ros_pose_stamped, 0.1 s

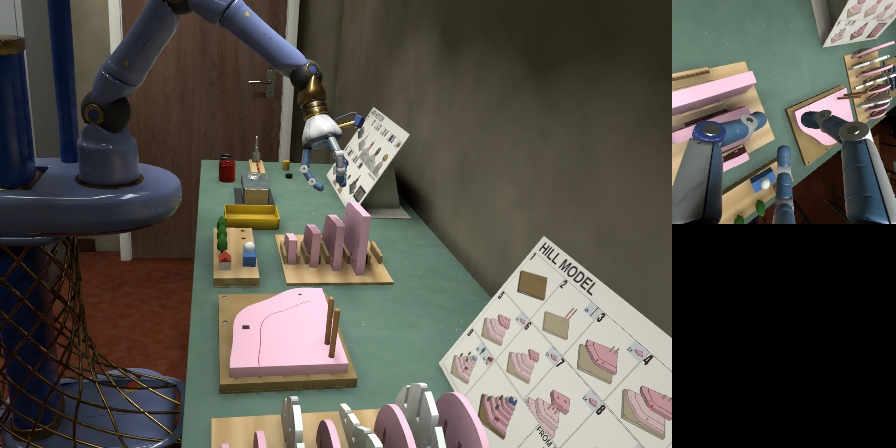R 570 -254 237, 22 -52 -82, -75 -64 20, 46, tips 0 -31 146, 27 15 146, -27 16 147. Base. Camera 294 -1454 617, 22 90 -36, 98 -20 9
pose: {position: {x: 0.5704, y: -0.2535, z: 0.2373}, orientation: {x: 0.878, y: -0.374, z: 0.215, w: 0.206}}
gripper: {position: 0.0461}
thumb: {thumb_x: 0.0000, thumb_y: -0.0312, thumb_z: 0.1464}
index: {index_x: 0.0268, index_y: 0.0152, index_z: 0.1464}
middle: {middle_x: -0.0270, middle_y: 0.0155, middle_z: 0.1467}
base: {forward: 0.0000, left: 0.0000, turn_left: 0.000}

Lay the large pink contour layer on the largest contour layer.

pose: {position: {x: 0.5977, y: -0.2067, z: 0.2212}, orientation: {x: 0.890, y: -0.334, z: 0.180, w: 0.252}}
gripper: {position: 0.0459}
index: {index_x: 0.0271, index_y: 0.0154, index_z: 0.1465}
middle: {middle_x: -0.0265, middle_y: 0.0160, middle_z: 0.1467}
base: {forward: 0.0000, left: 0.0002, turn_left: 0.000}
